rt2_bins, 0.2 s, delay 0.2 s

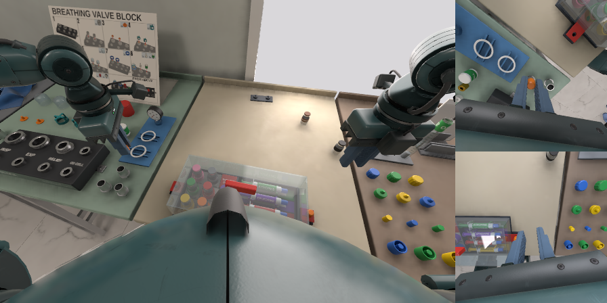R 328 -264 996, 0 0 -100, 2 -100 0, 22. L 392 254 963, -1 0 -100, -98 -21 1, 14. Base. Head 0 52. Camera 104 0 1312, 62 0 -79, 0 -100 0

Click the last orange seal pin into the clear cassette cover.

0 128 128 128 128 128 128 204 112 97 112 128 128 100 255 128 128 128 128 128
